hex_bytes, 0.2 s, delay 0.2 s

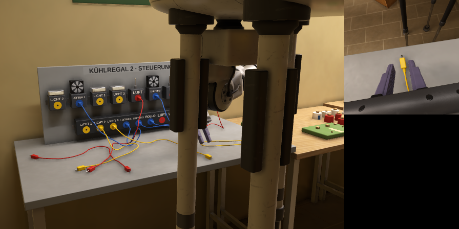R 136 435 1336, 33 76 -56, -86 -2 -52, 28. Base. Camera 508, 0 24 97, 100 0 0

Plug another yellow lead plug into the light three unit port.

7937F58EE7F3802809BF1800800800
